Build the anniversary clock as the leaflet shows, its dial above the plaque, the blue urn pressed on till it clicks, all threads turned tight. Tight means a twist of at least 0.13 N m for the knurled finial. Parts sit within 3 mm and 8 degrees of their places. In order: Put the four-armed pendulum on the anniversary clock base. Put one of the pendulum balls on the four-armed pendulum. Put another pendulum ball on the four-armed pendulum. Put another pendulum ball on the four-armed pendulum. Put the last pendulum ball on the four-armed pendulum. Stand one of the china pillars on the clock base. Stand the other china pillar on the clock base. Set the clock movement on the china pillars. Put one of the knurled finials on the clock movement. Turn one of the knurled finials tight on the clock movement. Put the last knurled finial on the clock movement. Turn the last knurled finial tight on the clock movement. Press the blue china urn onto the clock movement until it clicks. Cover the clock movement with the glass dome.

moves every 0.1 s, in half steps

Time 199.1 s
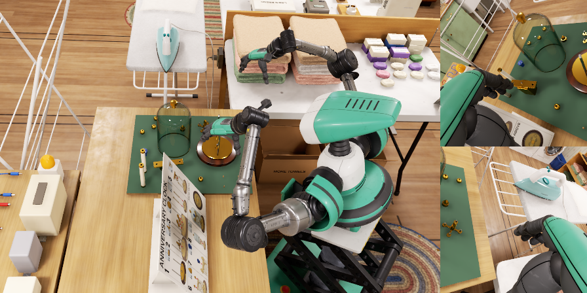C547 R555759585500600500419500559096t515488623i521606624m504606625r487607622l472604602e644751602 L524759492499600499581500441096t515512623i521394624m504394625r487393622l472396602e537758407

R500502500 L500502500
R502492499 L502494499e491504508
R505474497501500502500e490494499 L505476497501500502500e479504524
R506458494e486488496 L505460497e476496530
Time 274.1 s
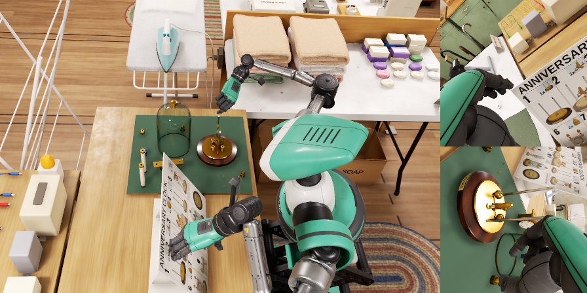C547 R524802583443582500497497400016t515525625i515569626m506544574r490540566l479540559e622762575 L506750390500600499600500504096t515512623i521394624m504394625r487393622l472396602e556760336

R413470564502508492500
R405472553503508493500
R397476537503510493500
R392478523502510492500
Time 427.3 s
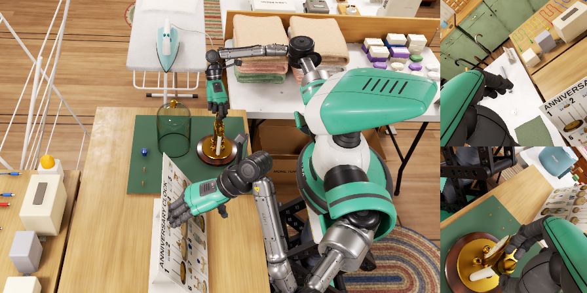C547 R523787559499600499538500408028t515526625i524568625m506568625r490540566l478539559e592727583 L506712390500600499600500504096t515512623i521394624m504394625r487393622l472396602e562725342

R503504500502388499500
R501502502502412499500t500506500i500495500m500495500e442494487
R501502502502456499500t500500499i500495500m500495500
R502502503t500500499i500495500m500495500
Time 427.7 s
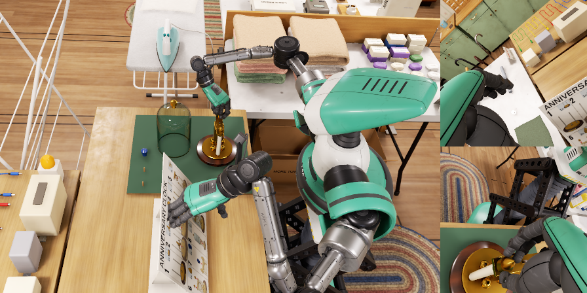C547 R523787559499600499584500446018t515530625i524563626m506562625r490540566l478539559e581727580 L506712390500600499600500504096t515512623i521394624m504394625r487393622l472396602e562724342

Ri500499500m500495500
R502504503502526499500i500501500m500494500
R502504503502570499500t500502500i499498500m500499500
R502504503500600500500t501507499i499495499m500498499r500500499l501500499
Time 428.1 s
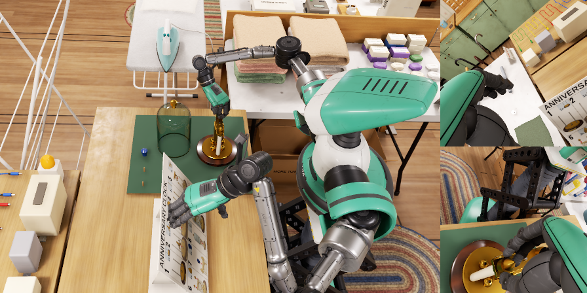C547 R523787559500600500569500428016t515528624i524562626m506557626r490540566l478539559e584727581 L506712390500600499600500504096t515512623i521394624m504394625r487393622l472396602e562725342

R503502505500610500500t501511497i499492498m500497497r500500497l501500497
R503502505500612500500t502513497m500495497
R503502505500614503500r500500497
R505500504500614503500t504512497i499493498m499493497r500500497l501500498e609506499
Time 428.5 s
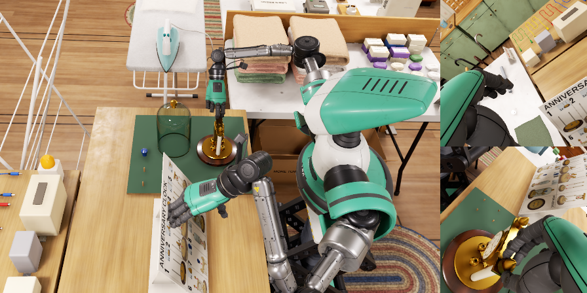C547 R523787559500600500494500400013t513531624i524560626m507558625r490540563l479539557e603727583 L506712390500600499600500504096t515512623i521394624m504394625r487393622l472396602e562725342

R505502504498614501500l501501498
R504502502498610501500r500500497l500501498
R506500501500606500500r500500497l500500498e582490481
R506502501500600500500
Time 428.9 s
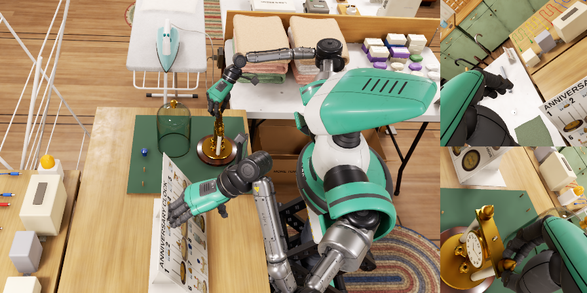C547 R523787559501600500423501436013t513531624i524560626m506558625r491540559l479540554e622727581 L506712390500600499600500504096t515512623i521394624m504394625r487393622l472396602e561725342

R506502501501592502500t505511497r499501498l500500498
R506500501501584502500e534478489
R506502498498580501500e517504493
R505502497498582501500i498491497r500501499l500501499e506534498
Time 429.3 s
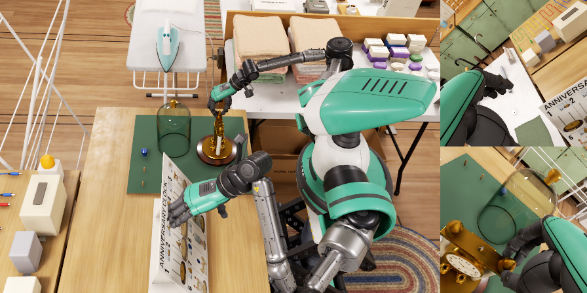C547 R523787559501600499400501496013t514531624i524560626m506558625r490541558l479540552e629724578 L506712390500600499600500504096t515512623i521394624m504394625r487393622l472396602e561725342

R505502497500588500500e486546505
R502502496502598499500
R502502496503606500500r500501499l500501499e422514525
R502500496503610500500
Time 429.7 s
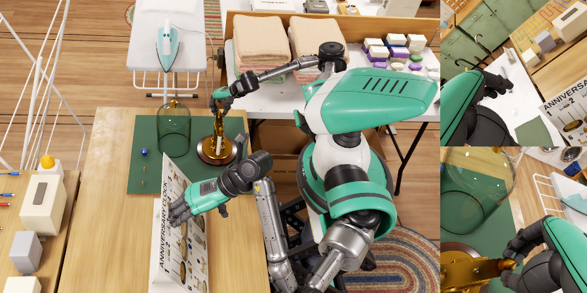C547 R523787560501600499416501554013t514531624i524560626m506558625r490542557l478541552e621730581 L506711390500600499600500504096t515512623i521394624m504394625r487393622l472396602e562724342

R500500497500612500500
R499502496500614500500
R499500496502614499500
R499500496502612499500
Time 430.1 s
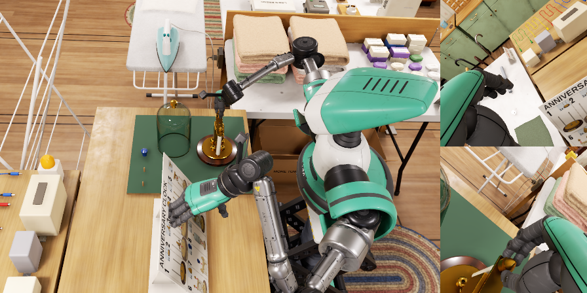C547 R523787559499600499484501599013t514531624i524560626m506558625r490542556l478542551e595728583 L506711390500600499600500504096t515512623i521394624m504394625r487393622l472396602e562724342

R498500497502606499500t503509498i499493498m500495498r500501500
R499500498500570497500t501503499i499497499m500498499
Rt500499500i500501500m500501500r500499500
R498500501500506500500m500501500r500499500
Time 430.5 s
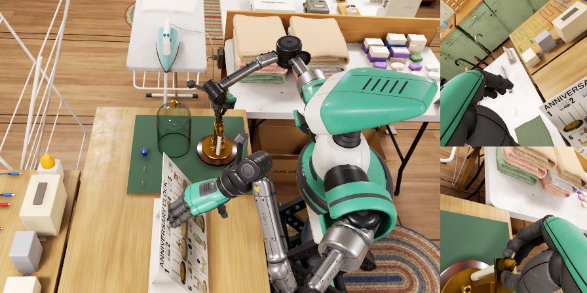C547 R523787559500600500545500589015t514531624i524561626m506559626r490543556l478542551e583727581 L506712390500600499600500504096t515512623i521394624m504394625r487393622l472396602e562724342

Rt500498500i500501500m500501500
Rt500497500i500502500m500502500
Rt500495500i500506499m500505499r500500501l500500501
Rt501496500i499507499m500508499r500500503l500498504
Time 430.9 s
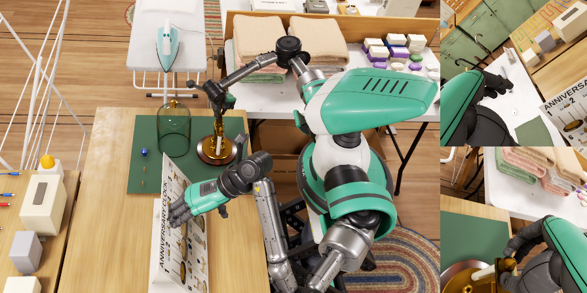C547 R523787559500600500545500589021t514528624i524564626m506562626r490542556l478542551e582727581 L506712390500600499600500504096t515512623i521394624m504394625r487393622l472396602e562724342

Rt501498500i499504499r500499504l500499503
Rm501503500r500499507l501498505
Ri500499500l501500503
Rr500499504l500500503
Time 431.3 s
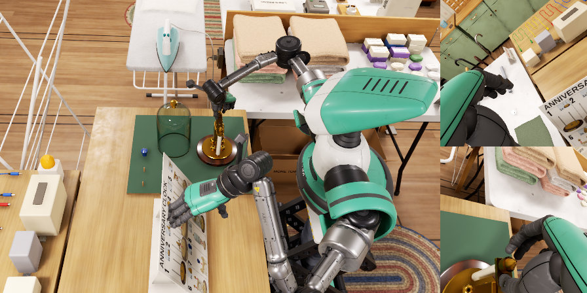C547 R523787559500600500545500589028t515526624i523569625m506568625r490541563l478540556e582727581 L506712390500600499600500504096t515512623i521394624m504394625r487393622l472396602e562724342

Rr500500502l500500502
Rr500500502
hold
Rl501500501
R501502502
R501504502500494500500
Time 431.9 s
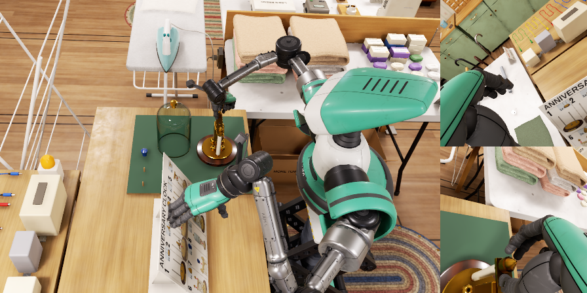C547 R523787559500600500545500589028t515526624i524568625m507568625r490541566l479540559e582727581 L506712390500600499600500504096t515512623i521394624m504394625r487393622l472396602e562724342

R501504502500458500500l500499501
R501504502498414501500
R502502503498394501500
R505502504501390502500e612518509 Le500502500
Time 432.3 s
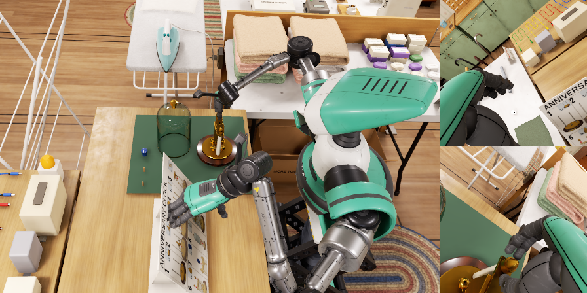C547 R523787559500600499484501599028t515526624i524568625m507568625r490541566l479539560e594728583 L506712390500600499600500504096t515512623i521394624m504394625r487393622l472396602e562724342

R504502502501388502500
R501502502498386501500
R502502503498388501500e625512480
R502502503500390503500
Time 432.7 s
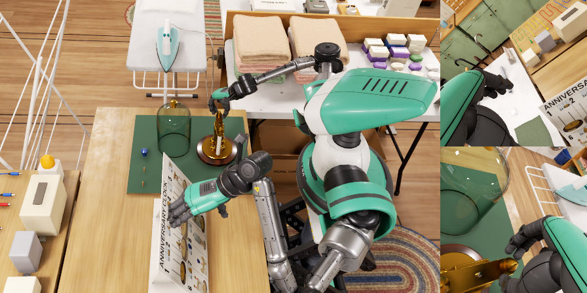C547 R523787559501600500416501554028t515526624i524568625m507568625r490541566l479539560e619731581 L506711390500600499600500504096t515512623i521394624m504394625r487393622l472396602e561725342

R504502502500396503500e573478478
R503502505500406503500e540454487
R501500504497414502500e514448495
R498500504497420502500
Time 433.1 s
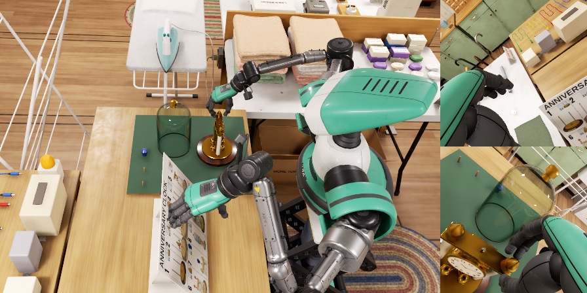C547 R523787559501600500401501488028t515526624i524568625m507568625r490541566l479539560e629724578 L506712390500600499600500504096t515512623i521394624m504394625r487393622l472396602e561725342

R497500507498422501500
R501502504498416501500
R501502502498408501500
R498502501498402501500
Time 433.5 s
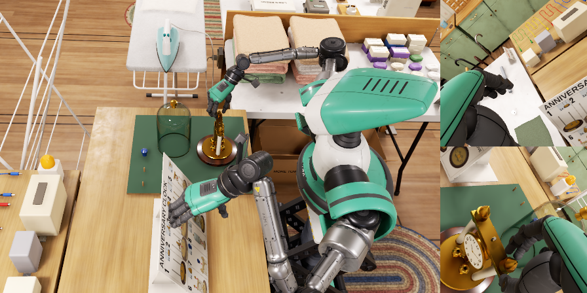C547 R523787559500600500428500431028t515526624i524568625m507568625r490541566l479539560e623725580 L506711390500600499600500504096t515512623i521394624m504394625r487393622l472396602e562725342

R498502501498396501500
R500502500500390500500
R501502502500388500500
R501502502500388500500
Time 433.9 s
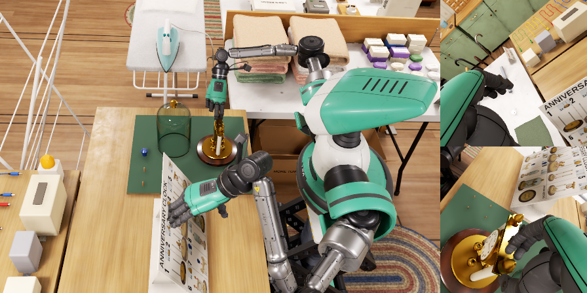C547 R523787559499600499501499400028t515526624i524568625m507568625r490541566l479539560e604727583 L506712390500600499600500504096t515512623i521394624m504394625r487393622l472396602e562725342

R501504502500388500500
R501504502502386499500t500503500i500497500m500497500
R501504502502386499500t500504500i500496500m500496500
R501504502502402499500i500496500m500496500e439494487
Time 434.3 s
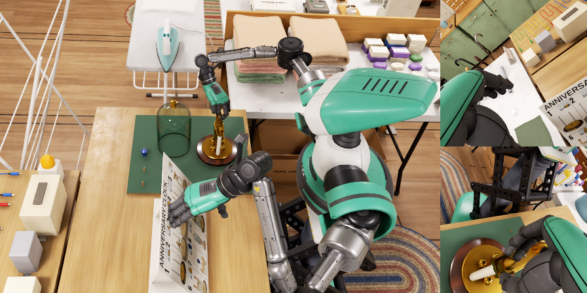C547 R523787559499600499568499427023t515528624i524566625m507566625r490541566l479539560e585728581 L506712390500600499600500504096t515512623i521394624m504394625r487393622l472396602e562725342

R502502503503444500500t500503500i500495500m500495500
R502500503503482500500t500503500i500495500m500496500
Rt500503500i500499500m500495500
R502504503502514499500t500499500i500501500m500495500
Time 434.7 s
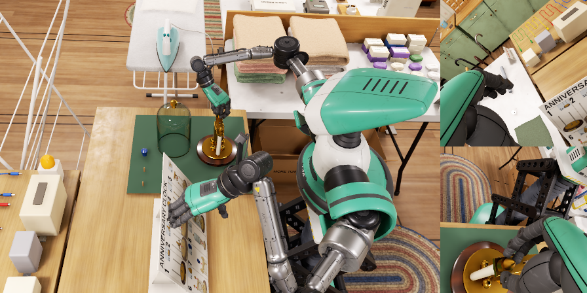C547 R523787559499600500584500445016t515530624i524562626m507560625r490541566l479539560e581727580 L506711390500600499600500504096t515512623i521394624m504394625r487393622l472396602e562724342

R502504503500556500500m500498500
R502504503500594500500t501505499i500496499l500500499
R503504505500610500500t502510497i499493498m499498498r500500497l500501498
R503502505498612501500t502513497i499492498m499496497l501500497
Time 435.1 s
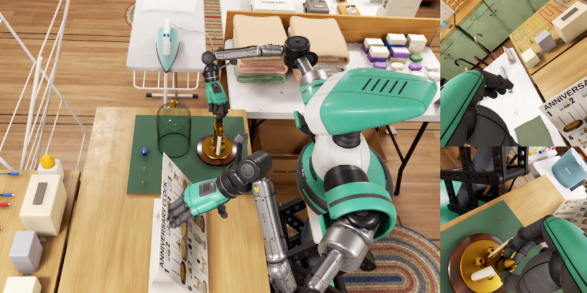C547 R523787559500600500531500405014t514531624i524561625m506559625r490541565l478539558e591727582 L506712390500600499600500504096t515512623i521394624m504394625r487393622l472396602e562725342

R502502503498614501500m499495497l501501497
R504502502498614501500r500500497
R504502502498614501500l501500498e607500493
R504502502498612501500m500496499r500500497l500500498
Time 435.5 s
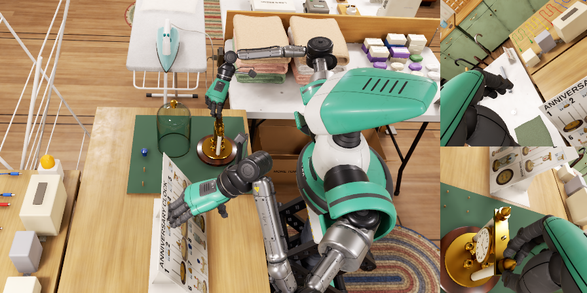C547 R523788559500600500459500409013t513532624i524561625m506559624r490541562l479540556e612727583 L506712390500600499600500504096t515512623i521394624m504394625r487393622l472396602e562724342

R504500502498606501500r500500497l500500498
R504502502500600500500e568484481
R503502500501590502500t504510497r499501497l500501498
R503502500501582502500
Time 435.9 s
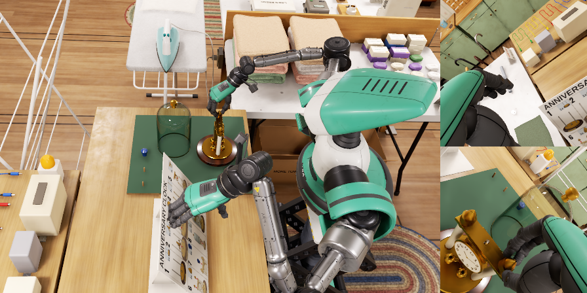C547 R523787559501600500406501467013t513532624i524561625m506559625r490541558l479540553e626724579 L506712390500600499600500504096t515512623i521394624m504394625r487393622l472396602e561725342

R503502500500578500500e520482493
R503502498498580501500r500501498l500501498e512520496
R503502498500586503500e500546500
R502502499501592502500e473540510
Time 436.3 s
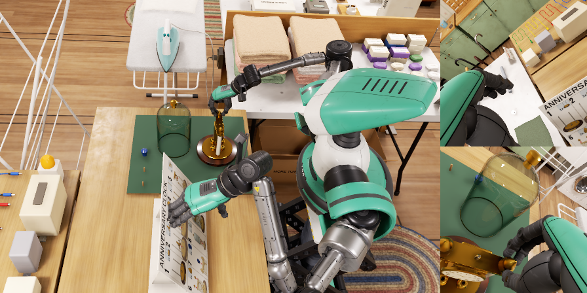C547 R523788559500600499404501528013t513532624i524561625m506559625r490542556l478541551e629726578 L506712390500600499600500504096t515512623i521394624m504394625r487393622l472396602e561725342

R500502497500602500500
R499502498500610500500
R499502498502612499500
R499502498502614499500
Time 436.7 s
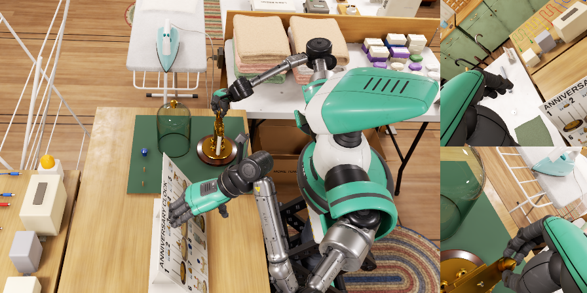C547 R523787559500600498454501589013t513532624i524561625m506559625r490542556l478542551e611728583 L506711390500600499600500504096t515512623i521394624m504394625r487393622l472396602e562724342

R499502498502614499500
R499500498502612499500t505510498i498493498r500501500
R497500500502612499500
R497500500502592499500t503505499i499496499m500498499
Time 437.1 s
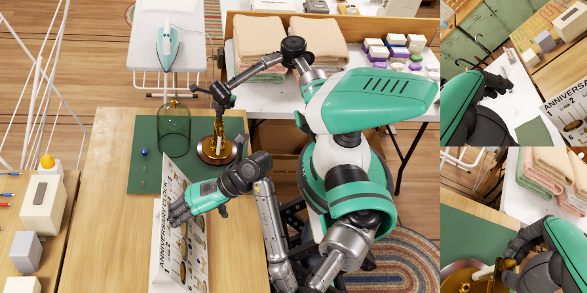C547 R523787559500600499533501594013t513532624i523562626m506559625r490543556l478542551e587727582 L506712390500600499600500504096t515512623i521394624m504394625r487393622l472396602e562724342

R497500500502548499500t500501500i501500500m500499500r500499500
R498502501500514500500t500499500i501501500m500501500
Rt500498500i500501500m500501500
Rt500498499i500502499m500502499
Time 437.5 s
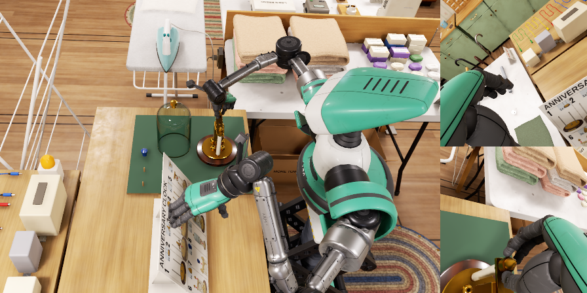C547 R523787559500600500545500589017t513531624i524563626m506561625r490542556l478541551e582727581 L506711390500600499600500504096t515512623i521394624m504394625r487393622l472396602e562724342

Rt500497500i500502500m500502500
Rt501496500i500505500m500507500r500500503l500499501
R501502502i500504500m500507500r500499504l500498505
Rt502498501r500499508l500499504
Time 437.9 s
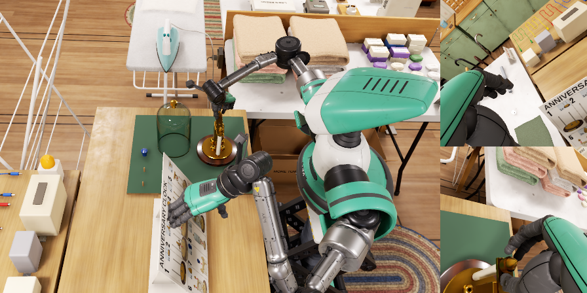C547 R523787559500600500545500589026t514527624i524568625m506568625r490541559l478540553e582727581 L506712390500600499600500504096t515512623i521394624m504394625r487393622l472396602e562724342

Rm500501500r500499506l500499503
Rt501499500l501499505
Rr500500502l501499504
Rr500500502l501500504
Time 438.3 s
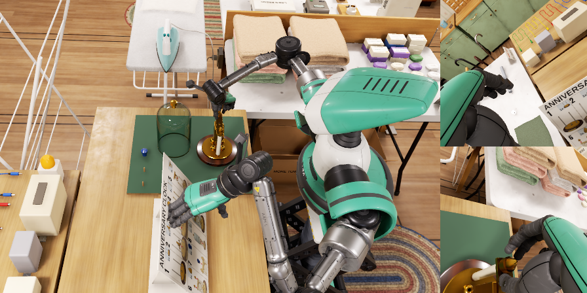C547 R523787559500600500545500589027t515526624i524568625m506568625r490540565l479539559e582727581 L506712390500600499600500504096t515512623i521394624m504394625r487393622l472396602e562724342

hold
hold
hold
R502502503500492500500
R502504503500454500500
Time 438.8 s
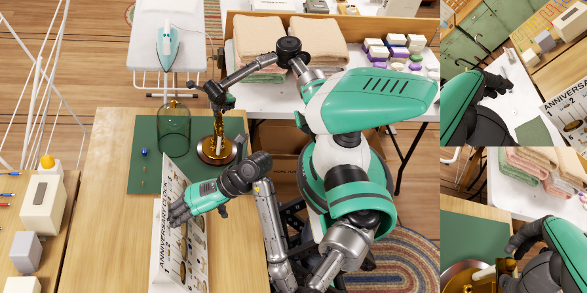C547 R523787559500600500539500592028t515526624i524568625m506568625r490540566l479539560e583727581 L506712390500600499600500504096t515512623i521394624m504394625r487393622l472396602e562724342

R502504503500412500500
R504502502498392501500
R504500502500388503500e612506509 Le500502500
R502500503500388503500
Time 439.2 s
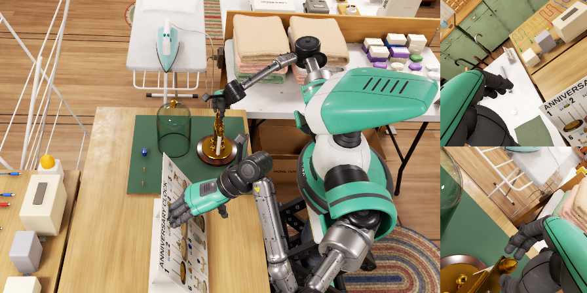C547 R523788559500600499462501592028t515526624i524568625m506568625r490540566l479539560e601727583 L506712390500600499600500504096t515512623i521394624m504394625r487393622l472396602e562724342

R501502502500388503500
R502502503501390502500e618500480
R502502503500394500500
R501502502498402501500e565478481
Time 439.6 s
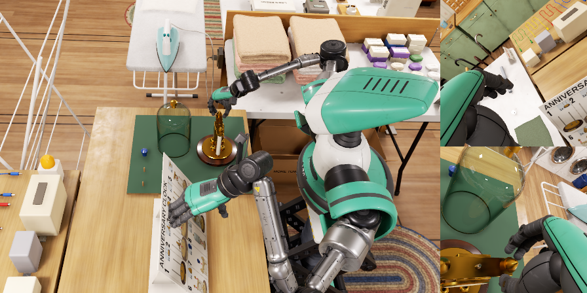C547 R523788559502600500407501536028t515526624i524568625m506568625r490540566l479539560e624727580 L506711390500600499600500504096t515512623i521394624m504394625r487393622l472396602e562724342

R501502504498412504500e532452487
R501500504497418502500e510444493
R499500506498422501500
R499502506498424501500
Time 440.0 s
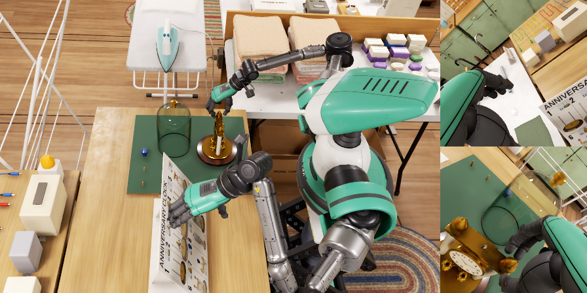C547 R523788559501600501403501476028t515526624i524568625m506568625r490540566l479539560e627719579 L506712390500600499600500504096t515512623i521394624m504394625r487393622l472396602e562725342

R498500504497424502500
R500502503498414501500
R501502502498404501500
R500502500498396501500
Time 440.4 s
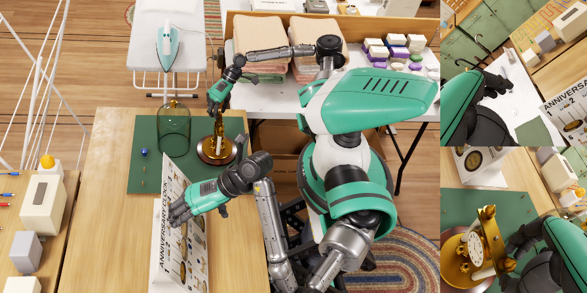C547 R523788559500600500431500428028t515526624i524568625m506568625r490540566l479539560e619723581 L506711390500600499600500504096t515512623i521394624m504394625r487393622l472396602e562724342

R500502500498392501500
R500502500500388500500
R501502502500388500500
R501504502500388500500
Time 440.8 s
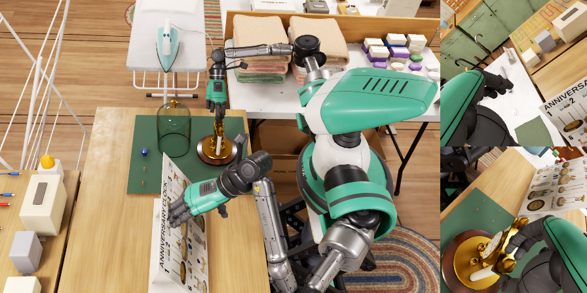C547 R523787559499600499506499400028t515526624i524568625m506568625r490540566l479539560e600726583 L506712390500600499600500504096t515512623i521394624m504394625r487393622l472396602e562724342

R501504502502388499500t500501500i500498500m501498500
R503504500503388500500t500504500i500495500m501495500
R501504502503392500500e428500485
R502504503503428498500t500504500i500495500m500495500
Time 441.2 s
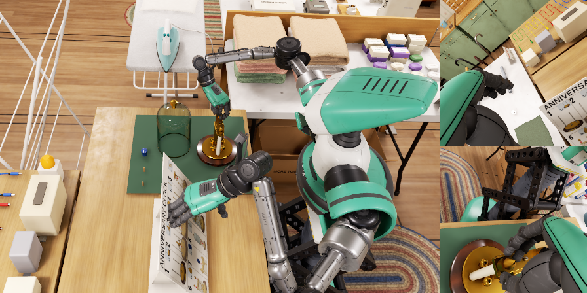C547 R522787559499600499581500442020t515529624i524564625m507564625r490540566l479539560e583728581 L506712390500600499600500504096t515512623i521394624m504394625r487393622l472396602e562724342

Rt500503500i499495500m500495500
R505504504502496499500t500503500i499500500m500495500
R502502503500504500500t500499500m500495500
R501504504500542500500t501501500i500498500m500499500
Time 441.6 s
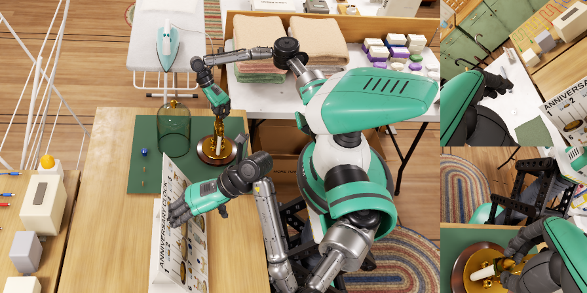C547 R523787559500600499581500442017t514530624i523563625m507560626r490540566l479539560e581728580 L506712390500600499600500504096t515512623i521394624m504394625r487393622l472396602e562724342

R501504504500586500500t501506498i500495499m499498498r500500499l500500499
R503502505500608500500t502510497i499493498m499495497r500500497l500500497
R503502505500612500500t502512497i499493498m499494497
R502502503500614500500m500495498r500500497
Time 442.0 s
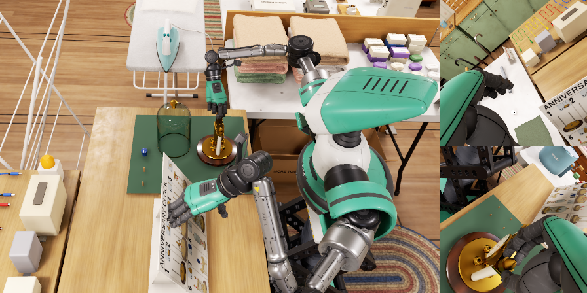C547 R523788559500600500517500401014t514531624i524561625m506559625r490540563l479539557e594727583 L506712390500600499600500504096t515512623i521394624m504394625r487393622l472396602e562724342

R502502503500614500500r500500497l501501498
R504502502500614503500i499493498l501501498e607492495
R504502502500612503500r500500497l501501498
R504502502498608501500r500500497l500500498
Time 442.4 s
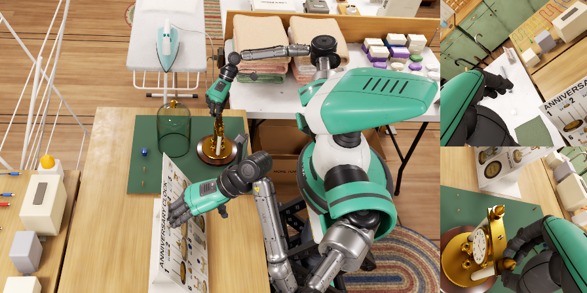C547 R523788559500600500447500415013t514531624i524561625m506559625r491540561l479540555e615725582 L506712390500600499600500504096t515512623i521394624m504394625r487393622l472396602e562724342

R502502503498602501500
R502502503501592502500r499501497l500500498
R503500500501582502500
R503500500500574503500e522472489
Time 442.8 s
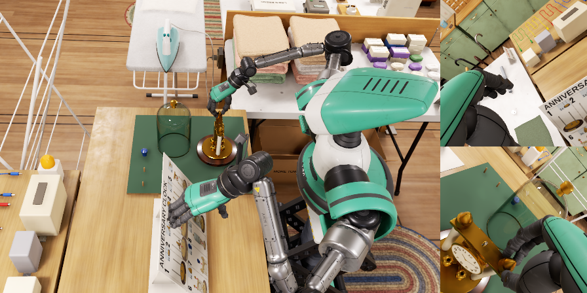C547 R523788559501600500403501476013t514532624i525561625m506559625r490541557l479540553e626717579 L506712390500600499600500504096t515512623i521394624m504394625r487393622l472396602e562724342

R502502499498574501500i498493498m500496499r500501499l500501498e512498496
R502502499500576500500e501520502
R502502499500580500500
R500502500500590500500t504511497r500502499
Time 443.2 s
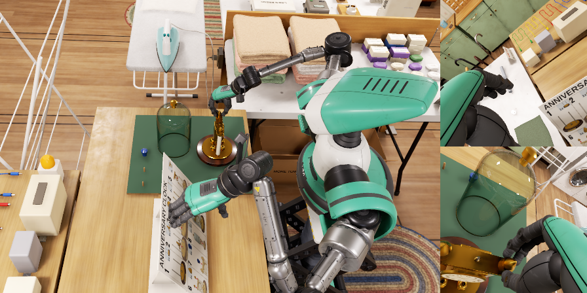C547 R523788559501600499406501533013t513532624i524561626m506559625r490542556l478541551e626719579 L506712390500600499600500504096t515512623i521394624m504394625r487393622l472396602e562725342

R500502500500604500500
R500502500500612500500e407536524
R499502498500612500500
R499502498502612499500
